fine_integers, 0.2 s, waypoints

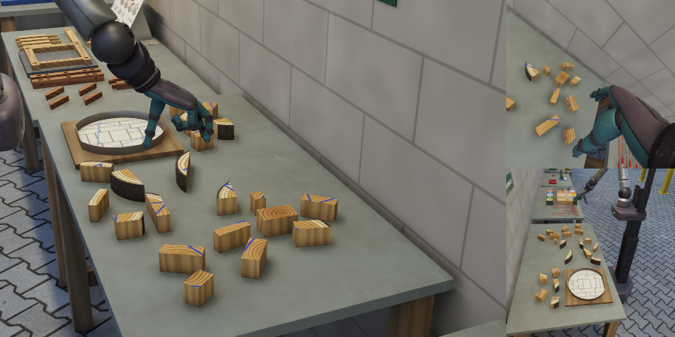R 434 -181 335, 0 0 -100, 100 0 0, 96, tips 15 -12 123, 24 105 124, 6 106 125, -10 39 71, -21 39 62. Base. Camera 128 -1443 892, 31 84 -44, 94 -34 1
43437,-18100,33509,-22212,-22201,9,9600,1504,-1230,12298,2365,10537,12435,605,10630,12534,-1027,3907,7074,-2137,3895,6177,0,0,0

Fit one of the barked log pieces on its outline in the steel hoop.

43438,-18091,33360,-22213,-22210,2,9600,1492,-1200,12307,2312,10562,12425,593,10631,12533,-1027,3907,6874,-2078,3948,5942,0,0,0
